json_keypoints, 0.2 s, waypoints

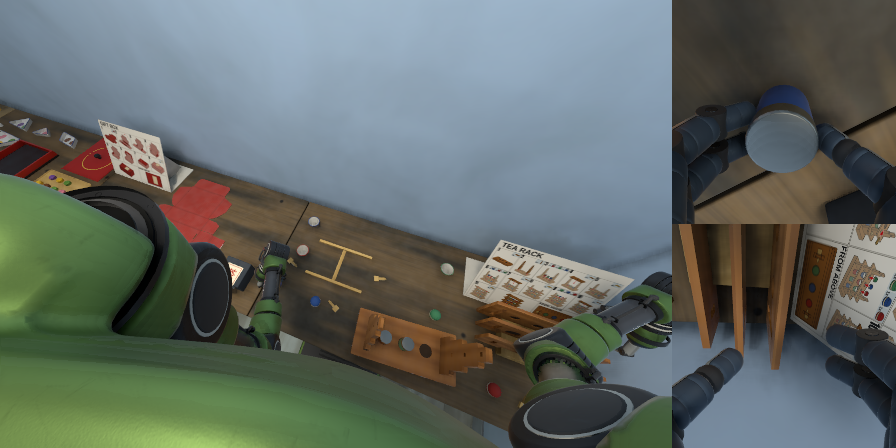R 431 -720 1028, 14 -21 -97, 98 17 11, 56, tips 0 -37 145, 12 36 147, -12 36 146. L 276 369 807, 1 -1 -100, -77 63 -2, 37, tips 0 28 145, 12 -27 147, -12 -26 147. Base. Camera 97 21 1770, 48 17 -86, 33 -94 0
{"right": {"points": [414.0, -694.1, 1144.4, 394.0, -726.2, 1024.4, 468.3, -713.1, 1032.5], "thumb": [0.0, -36.9, 145.0], "index": [11.5, 36.3, 146.6], "middle": [-11.5, 35.8, 146.2]}, "left": {"points": [274.4, 370.6, 926.8, 253.8, 387.3, 806.3, 298.3, 351.0, 807.3], "thumb": [0.0, 27.9, 145.1], "index": [11.5, -26.9, 146.7], "middle": [-11.5, -26.5, 146.5]}, "base": [0.0, 0.0, 0.000]}

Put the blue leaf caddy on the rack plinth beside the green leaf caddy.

{"right": {"points": [413.9, -694.2, 1144.4, 393.9, -726.3, 1024.3, 468.2, -713.2, 1032.5], "thumb": [0.0, -36.8, 145.1], "index": [11.5, 36.6, 146.7], "middle": [-11.5, 36.1, 146.2]}, "left": {"points": [275.0, 370.9, 943.7, 260.2, 382.7, 823.3, 293.0, 355.9, 824.1], "thumb": [0.0, 22.7, 144.1], "index": [11.5, -21.9, 145.7], "middle": [-11.5, -22.0, 145.0]}}
